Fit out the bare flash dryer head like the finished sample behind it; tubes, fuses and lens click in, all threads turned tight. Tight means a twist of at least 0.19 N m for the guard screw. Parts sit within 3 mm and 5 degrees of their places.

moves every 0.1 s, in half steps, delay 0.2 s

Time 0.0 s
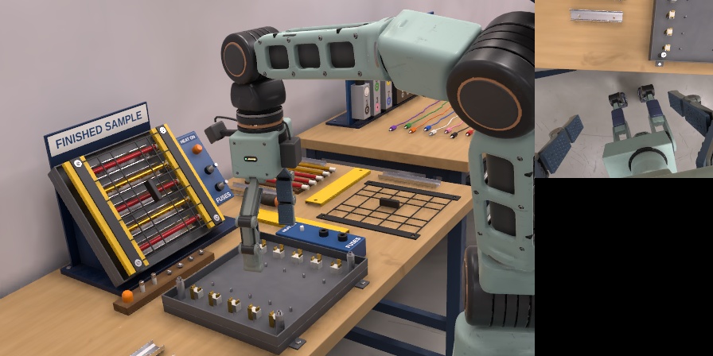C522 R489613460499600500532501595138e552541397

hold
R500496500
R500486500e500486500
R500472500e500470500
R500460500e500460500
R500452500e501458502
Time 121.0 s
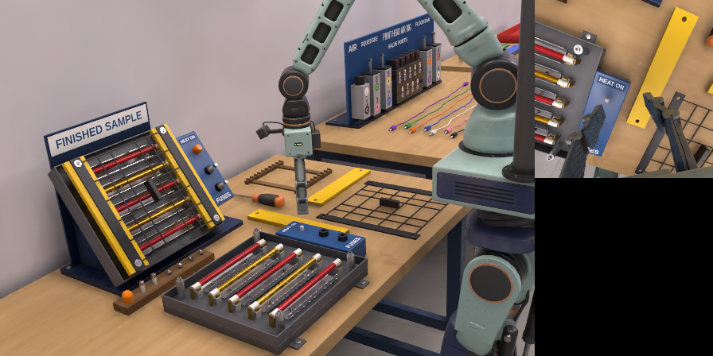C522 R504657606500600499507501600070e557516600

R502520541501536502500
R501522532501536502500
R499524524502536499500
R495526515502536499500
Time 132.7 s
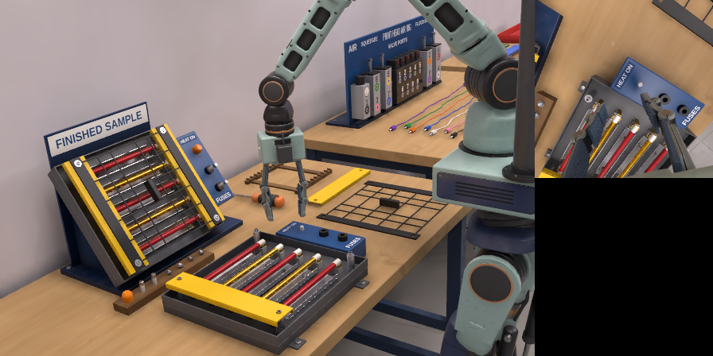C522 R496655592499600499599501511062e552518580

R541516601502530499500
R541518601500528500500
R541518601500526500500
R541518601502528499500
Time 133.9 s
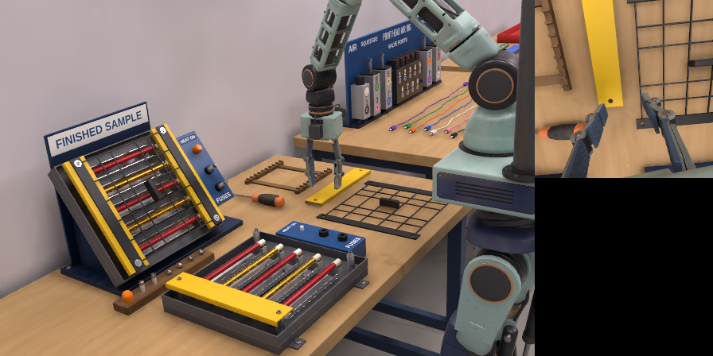C522 R523666659500600499587499451062e552527615

R522510566502512499500
R511508538502508499500
R505504511
R501500502
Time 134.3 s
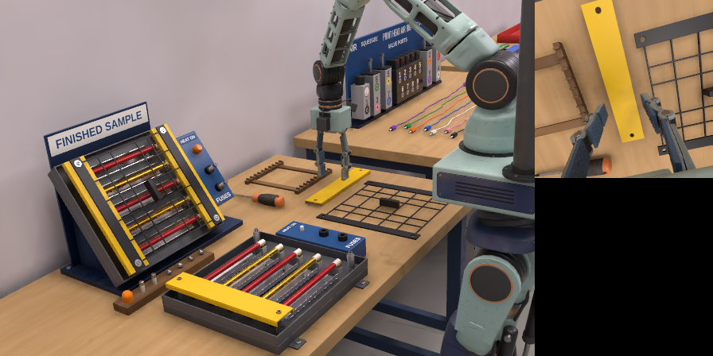C522 R529668676500600499581499441062e553531624

hold
hold
hold
R501516502500500500508
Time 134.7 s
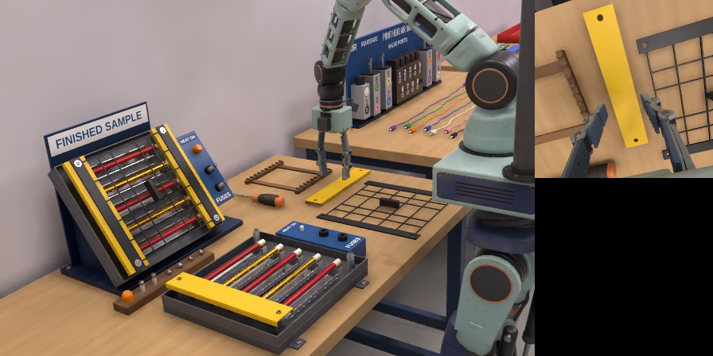C522 R529668677500600500580500441062e553531624

R499532503
R498538504
R498534504
R499526503
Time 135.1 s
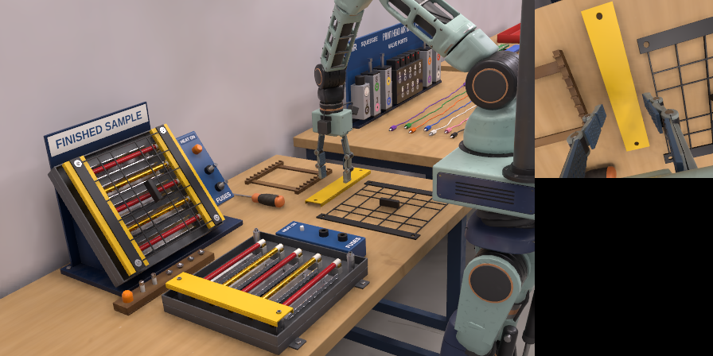C522 R529672677500600500581500441070e551535626

R500516500
R499508498
hold
R500500500
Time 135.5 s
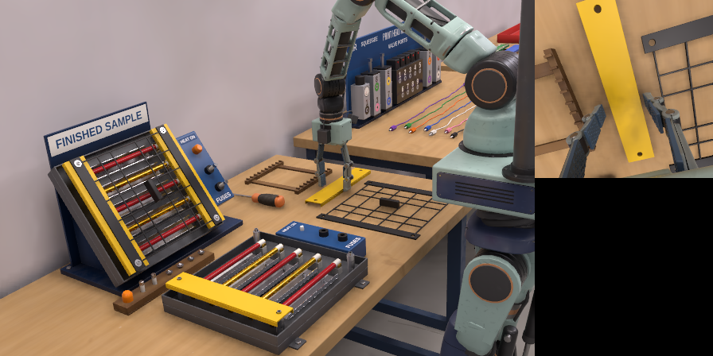C522 R529677678500600500581500441070e550537628

R500500500500500500475
hold
hold
hold
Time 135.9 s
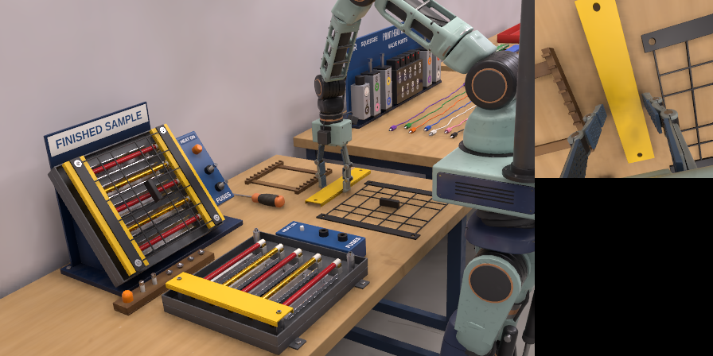C522 R529677678500600500581500441056e550537628

hold
hold
hold
R501500502500500500504
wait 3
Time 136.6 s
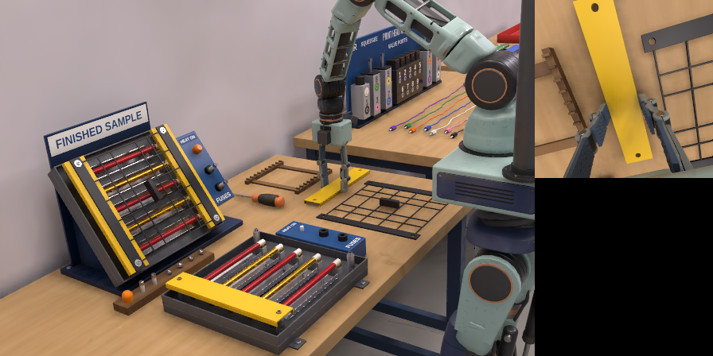C522 R529677678500600500581500441052e550537628

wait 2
R499482494501498502500
R497464483501494502500
R493456458500482500500
R490458431499470498500
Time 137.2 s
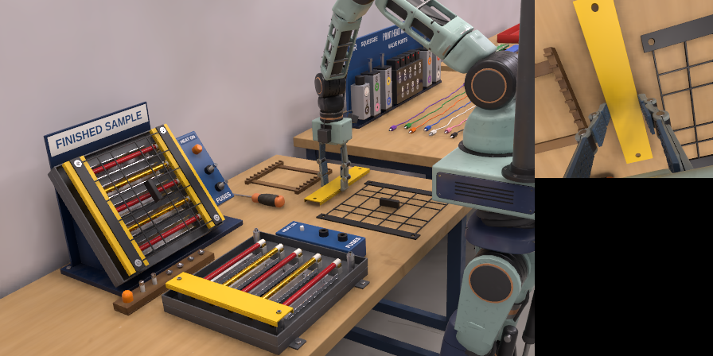C522 R528672675499600500583501444052e552534626

R487462419501464497500
R487466414500464500500
R487468414500464500500
R488470416499464498500
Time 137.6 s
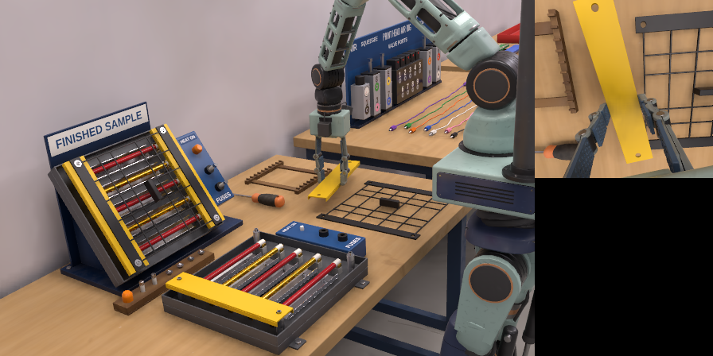C522 R526665660500600501593501464052e555524615

R487472414499464498500
R486472412497464499500
R486474412497464499500
R486476412499464498500
